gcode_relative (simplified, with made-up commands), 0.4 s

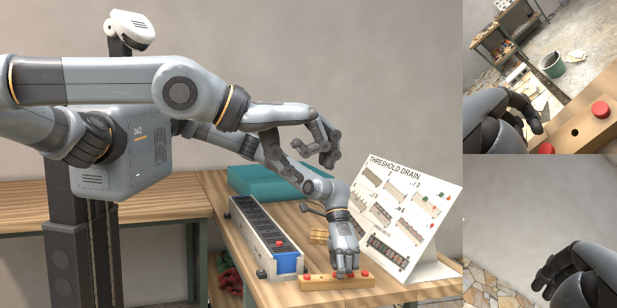R 589 -343 425, 45 22 -87, 79 37 50, 31, tips 17 23 124, 26 71 124, 6 70 124, -13 40 66. L 634 64 38, 1 -3 -100, -39 92 -3, 16, tips 17 -24 108, 26 -68 109, 6 -44 75, -13 -40 66. Base. Camera 645 -904 565, -30 93 -21, 95 31 0

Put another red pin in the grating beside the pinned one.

T2 G91 G1 X0.3 Y0.0 Z-9.1 A0.0 B0.0 C0.0 S16.1
